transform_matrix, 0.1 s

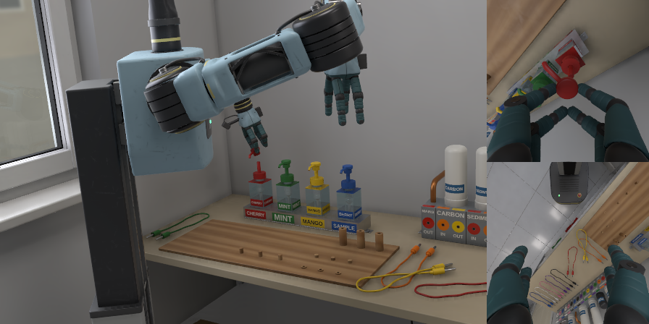R 411 -17 1256, 0 0 -100, 0 100 0, 112, tips 19 -66 131, 19 66 131, -19 66 131, -19 -66 131. L 291 697 1048, 30 4 -95, -18 98 -1, 25, tips 19 20 131, 19 -22 131, -19 -7 127, -19 7 127. Base. Camera 112 -1282 1482, 6 97 -24, 99 -8 -8
right matrix: -1.000 0.000 -0.001 0.411 0.000 1.000 -0.002 -0.017 0.001 -0.002 -1.000 1.256; gripper: 0.112; thumb: 0.019 -0.066 0.131; index: 0.019 0.066 0.131; middle: -0.019 0.066 0.131; ring: -0.019 -0.066 0.131
left matrix: -0.939 -0.176 0.295 0.291 -0.172 0.984 0.039 0.697 -0.298 -0.014 -0.955 1.048; gripper: 0.025; thumb: 0.019 0.020 0.131; index: 0.019 -0.022 0.131; middle: -0.019 -0.007 0.127; ring: -0.019 0.007 0.127
base: 0.000 0.000 0.000

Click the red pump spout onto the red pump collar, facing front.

right matrix: -1.000 0.000 -0.003 0.411 0.000 1.000 -0.003 -0.017 0.003 -0.003 -1.000 1.257
left matrix: -0.943 -0.134 0.305 0.297 -0.129 0.991 0.038 0.705 -0.308 -0.004 -0.951 1.043; gripper: 0.010; thumb: 0.019 0.009 0.127; index: 0.019 -0.005 0.125; middle: -0.019 -0.006 0.126; ring: -0.019 0.004 0.125
